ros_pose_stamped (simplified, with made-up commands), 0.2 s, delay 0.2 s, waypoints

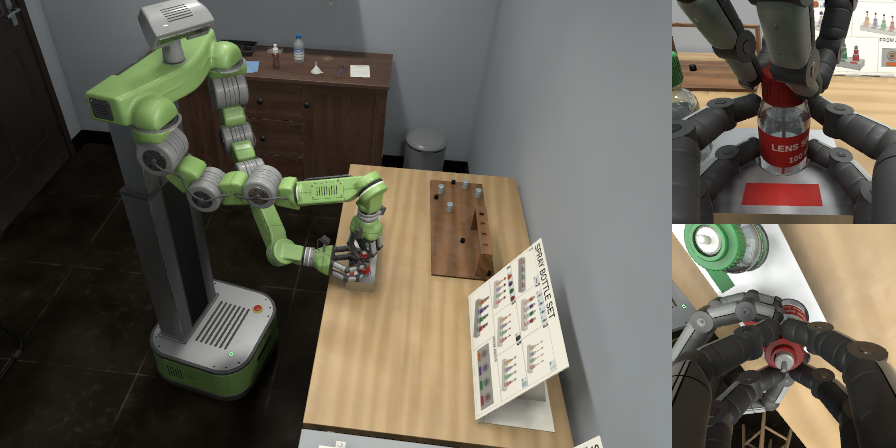R 664 -114 115, -2 1 -100, 96 -28 -2, 0, tips 19 -9 146, 18 6 146, -18 11 147, -18 -7 145. L 661 -115 70, 98 21 -8, 21 -98 0, 28, tips 18 22 145, 18 -22 146, -18 -23 146, -18 24 145. Base. Camera 950 -1288 1254, -23 73 -65, 95 32 2
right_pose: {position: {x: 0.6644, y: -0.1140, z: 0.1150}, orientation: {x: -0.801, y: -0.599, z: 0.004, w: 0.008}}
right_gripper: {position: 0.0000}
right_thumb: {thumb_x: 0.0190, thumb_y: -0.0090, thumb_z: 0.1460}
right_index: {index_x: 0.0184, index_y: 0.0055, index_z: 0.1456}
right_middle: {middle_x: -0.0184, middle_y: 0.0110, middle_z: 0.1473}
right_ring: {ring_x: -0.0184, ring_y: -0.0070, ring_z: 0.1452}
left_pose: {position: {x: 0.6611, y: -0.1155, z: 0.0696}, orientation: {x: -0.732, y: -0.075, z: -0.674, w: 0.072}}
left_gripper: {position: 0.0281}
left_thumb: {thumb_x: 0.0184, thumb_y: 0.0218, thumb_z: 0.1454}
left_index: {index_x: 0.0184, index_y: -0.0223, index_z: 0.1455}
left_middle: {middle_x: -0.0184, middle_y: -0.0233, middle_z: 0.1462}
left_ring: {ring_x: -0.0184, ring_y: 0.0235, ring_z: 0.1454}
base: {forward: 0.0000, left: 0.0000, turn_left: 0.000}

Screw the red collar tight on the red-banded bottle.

right_pose: {position: {x: 0.6643, y: -0.1147, z: 0.1150}, orientation: {x: -0.987, y: -0.160, z: 0.006, w: 0.004}}
right_thumb: {thumb_x: 0.0187, thumb_y: -0.0090, thumb_z: 0.1461}
right_index: {index_x: 0.0184, index_y: 0.0066, index_z: 0.1459}
right_middle: {middle_x: -0.0184, middle_y: 0.0076, middle_z: 0.1462}
right_ring: {ring_x: -0.0184, ring_y: -0.0084, ring_z: 0.1454}
left_pose: {position: {x: 0.6602, y: -0.1147, z: 0.0688}, orientation: {x: -0.732, y: -0.077, z: -0.673, w: 0.073}}
left_gripper: {position: 0.0129}
left_thumb: {thumb_x: 0.0179, thumb_y: 0.0074, thumb_z: 0.1402}
left_index: {index_x: 0.0204, index_y: 0.0023, index_z: 0.1350}
left_middle: {middle_x: -0.0164, middle_y: 0.0028, middle_z: 0.1352}
left_ring: {ring_x: -0.0164, ring_y: 0.0006, ring_z: 0.1374}
base: {forward: -0.0001, left: 0.0002, turn_left: 0.000}
